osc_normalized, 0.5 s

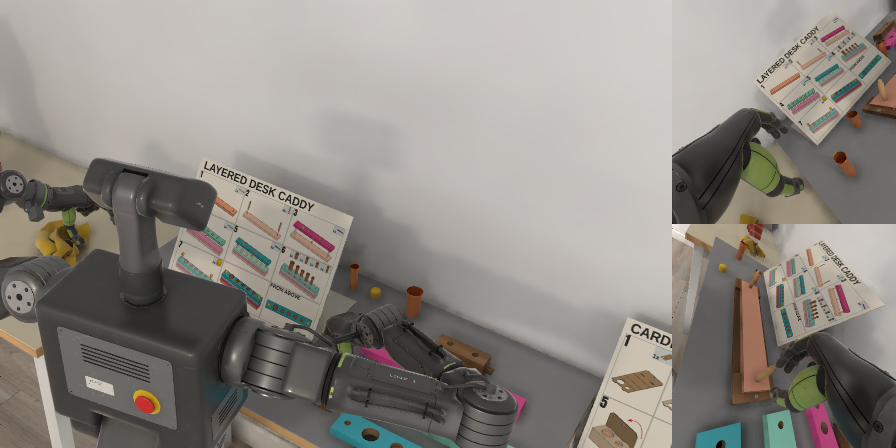R 348 -209 111, 8 10 -99, 66 74 13, 28, tips 15 25 125, 24 68 125, 6 68 125, -10 40 66, -22 39 60. L 442 403 183, 26 -24 -94, -77 54 -35, 70, tips 15 -5 124, 24 -89 125, 6 -90 125, -10 -40 66, -21 -39 59. Base. Camera -853 -616 1300, 78 28 -57, 36 -93 4

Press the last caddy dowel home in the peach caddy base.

[-0.001, -0.007, -0.068, 0.000, 0.000, 0.000, 0.41, 0.000, 0.000, 0.000, 0.000, 0.000, 0.000, 0.000, 0.000, 0.000, 0.000, 0.000, 0.000, 0.000, 0.000, 0.000, -0.005, 0.003, 0.001, 0.000, 0.000, 0.000, -0.46, 0.000, 0.000, 0.000, 0.000, 0.000, 0.000, 0.000, 0.000, 0.000, 0.000, 0.000, 0.000, 0.000, 0.000, 0.000, 0.000, 0.000, 0.000]
